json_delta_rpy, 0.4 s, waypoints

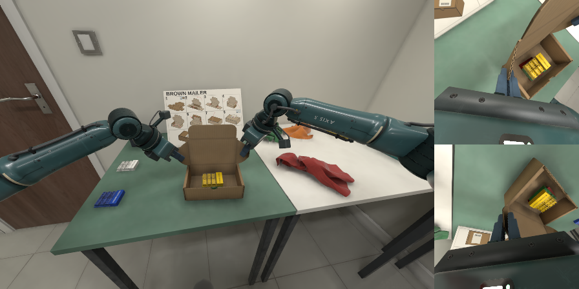R 541 -139 125, 26 27 -93, -73 68 -1, 8. L 537 93 119, 40 -45 -80, -76 -65 0, 2. Base. Camera 119 -7 423, 85 -6 -52, -8 -100 0

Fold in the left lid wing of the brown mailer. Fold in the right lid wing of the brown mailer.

{"right": {"position": {"x": -10.1, "y": 14.9, "z": -1.5}, "rotation": {"roll": 1.0, "pitch": -1.7, "yaw": -31.0}, "grip": 0.08}, "left": {"position": {"x": -14.2, "y": -18.6, "z": -1.3}, "rotation": {"roll": -0.8, "pitch": -1.7, "yaw": 29.5}, "grip": 0.00}, "base": {"forward": 0.5, "left": -0.2, "turn_left": 0.0}}
